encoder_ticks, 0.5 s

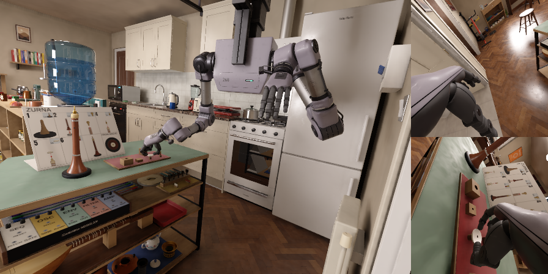R joints -27 3 109 -42 -74 51, 247 -409 34, -27 -30 -92, 68 -73 4, 15, tips 16 24 109, 23 65 110, 5 43 68, -11 40 61, -27 38 55. L joints 22 33 138 -144 115 -153, 403 224 341, 0 0 -100, -100 0 0, 96, tips 15 12 123, 26 -105 124, 5 -106 125, -16 -106 122, -40 -102 103. Torso joints 649. Base. Camera 1084 338 377, -88 -43 -20, -46 89 8
1736,2088,3292,1565,1210,2625,15,16,24,109,23,65,110,5,43,68,-11,40,61,-27,38,55,2295,2424,3623,406,3358,306,96,15,12,123,26,-105,124,5,-106,125,-16,-106,122,-40,-102,103,649,0,0,2048

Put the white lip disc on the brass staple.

1735,2088,3310,1568,1197,2613,0,16,28,107,23,60,108,5,44,64,-12,42,58,-27,39,52,2295,2424,3623,406,3358,306,96,15,12,123,26,-105,124,5,-106,125,-16,-106,122,-40,-102,103,649,0,0,2048
